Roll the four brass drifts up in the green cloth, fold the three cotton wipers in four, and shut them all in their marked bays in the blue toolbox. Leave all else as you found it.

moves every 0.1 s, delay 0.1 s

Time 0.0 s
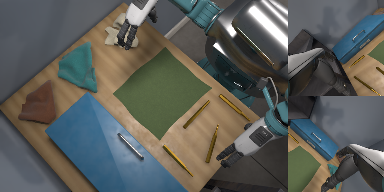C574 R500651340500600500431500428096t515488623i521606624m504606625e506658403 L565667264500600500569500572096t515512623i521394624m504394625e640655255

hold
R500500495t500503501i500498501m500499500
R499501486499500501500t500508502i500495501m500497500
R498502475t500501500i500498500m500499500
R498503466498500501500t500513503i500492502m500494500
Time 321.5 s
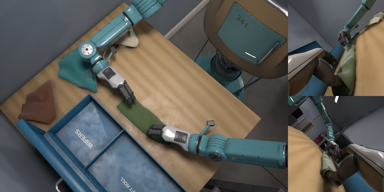C574 R488720313543574448548433443042t515518625i521575625m504576625e506688393 L517722279451586513583550477048t515485625i521422625m504422626e620655259

R502504498
R503502497
R504501496
R504501496
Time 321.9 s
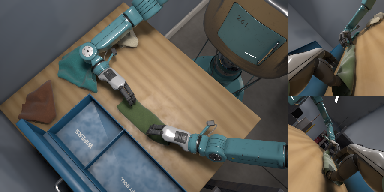C574 R489722312543574449548433443042t515518625i521575625m504576625e506688392 L517722279451586513583550477048t515485625i521422625m504422626e620655259

R505501496
R505500496
R505500496
R504500496
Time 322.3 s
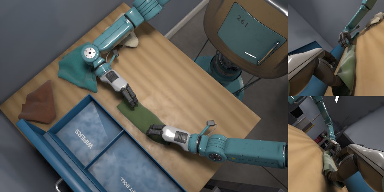C574 R491722310543574449548433443043t515518625i521575625m504576625e507689392 L517722279451586513583550477048t515485625i521422625m504422626e620655259

R505500496
R505500496
R505500496t500500499
R504500496
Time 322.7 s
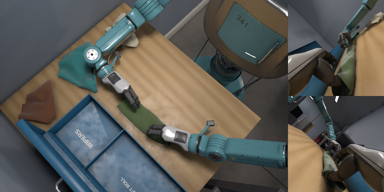C574 R493722308543574449548433443043t515518625i521575625m504576625e508690391 L517722279451586513583550477048t515485625i521422625m504422626e620655259

R504500497
R504500497
Rt500501500
hold
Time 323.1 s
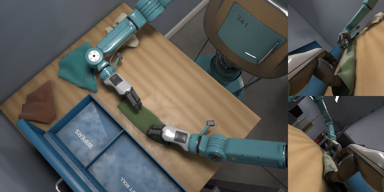C574 R495722307543574449548433443043t515517624i521575625m504576625e509691391 L517722279451586513583550477048t515485625i521422625m504422626e620655259

hold
hold
R496499504t500501501 L503500498
R491499508501501501500t500500501i500502500m500501500 L508500496
R486497512502505502500 L512499493500498500500
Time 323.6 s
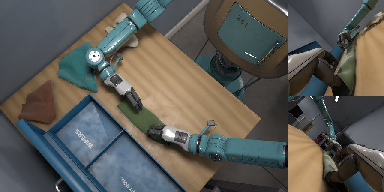C574 R494722308543574449548433443043t515518624i521575625m504576625e508690392 L518722278451586513583550477048t515485625i521422625m504422626e621655258

R485496514504508503500t500497500i500503500m500503500 L515498491500496499500t500501500i500498500m500498500
R486494513505511504500m500502500 L516497491500494498500
R490493509507512504500m500502500 L515495493500493496500t500502500i500498500m500498500
R495493505507513504500t500497500i500502500m500502500e501504529 L512494496500492495500t500503500i500498500m500498500
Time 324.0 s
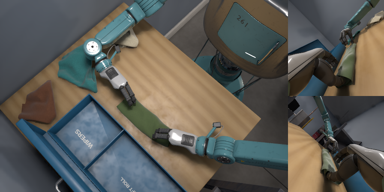C574 R487720313533579449543439433048t515515625i521578625m504578625e508693403 L524721274453587510586548483050t515485625i521421625m504420626e632661257

R498493503507514504500i500502500m500502500 L509493498499491495500i500498500
R499493502507514503500t500496500i500504500m500504500 L507493498499490494500t500504500i500496500m500497500
R499493501507513503500t500498500i500502500m500502500 L505492499499489494500t500502500i500498500
R499493500507513503500t500495500i500505500m500505500 L503493501500489494500t500505500i500495500m500495500
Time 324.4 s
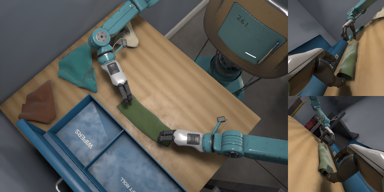C574 R486717315518586453531450419054t515512625i521581625m504581625e508693413 L528718273459591503591541494056t515489625i521418625m504418626e640672260

R500493500508514502500t500498500i500502500m500502500 L503493502500490494500t500502500i500498500m500498500
R500494500508514502500t500494500i500506500m500506500 L503493501500490494500t500506500i500495500m500494500
R500494500507513502500t500498500i500502500m500502500 L502494501500490494500t500502500i500498500m500498500
R500495499507513501500t500494500i500506500m500506500 L501495502501490494500t500506500i500494500m500494500
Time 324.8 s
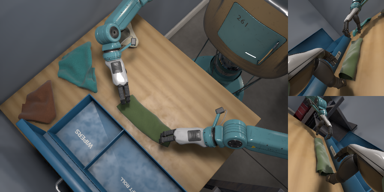C574 R485715315506592461515461409062t515508625i521585625m504586625e507692418 L530716273468595497594532509065t515493625i521414625m504413626e639675262

R501496499508514500500t501497500i500502500m500502500 L501495502501490494500t500502500i500498500m500498500
R500497498508514500500t501494500i500505500m500505500 L501497501501490494500t500506500i500495500m500495500
R500498498507514500500t500497500 L500497501501490494500t500503500i500498500m500497500
R500499498507514499500t500495500i500505500m500505500 L499499501501490494500t500505500i500495500m500495500
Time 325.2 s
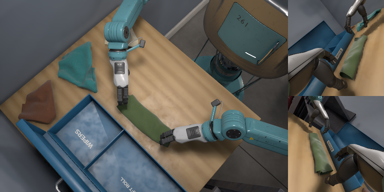C574 R485713315499596471496471404072t515503625i521590625m504590625e507692417 L530714274477597495594524523074t515497625i522409625m504409626e634676263

R500500498508514499500 L498499501502490494500
R500500496508514499500t500496500i500504500m500504500 L497500500502490494500t500503500i500496500m500497500
R501501495507514499500t500497500i500503500m500503500 L496501501502490494500t500503500i500497500m500497500
R501501495506515498500m500503500 L495501501502490494500
